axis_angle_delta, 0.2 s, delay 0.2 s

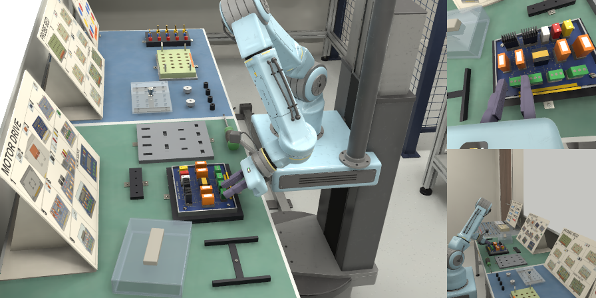R 350 389 53, 82 0 -58, -1 -100 -1, 25. Base. Camera 562 1447 852, -16 -83 -54, -99 16 4

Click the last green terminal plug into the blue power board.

position: 0.0 0.0 1.2; rotation: 0.13 0.99 0.07 0.5
base: 0.0 0.0 0.0
